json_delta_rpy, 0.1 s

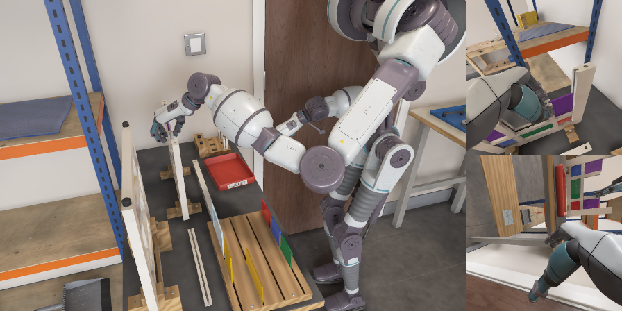R 299 -269 -20, 37 -63 -69, 86 52 -1, 119, tips 21 -14 152, 30 130 154, 6 130 154. L 745 2 199, 8 -33 -94, -99 -13 -4, 18, tips 31 -41 154, 30 -74 155, 5 -84 154. Base. Camera 643 1110 774, -9 -85 -53, -99 13 -4

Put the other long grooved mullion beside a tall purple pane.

{"left": {"position": {"x": 0.3, "y": -1.0, "z": -0.8}, "grip": 0.03}}
